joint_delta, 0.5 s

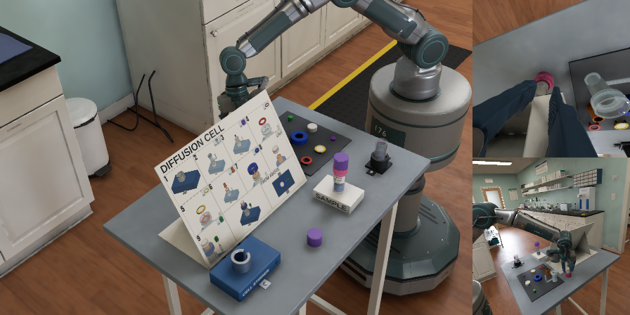R joints 21 44 78 21 58 -98, 673 -161 55, 12 28 -95, -92 40 0, 27. Torso joints 131. Base. Camera 1532 933 1146, -46 -61 -64, -77 64 -5

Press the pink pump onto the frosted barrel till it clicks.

R503462519497517514473 B500500500
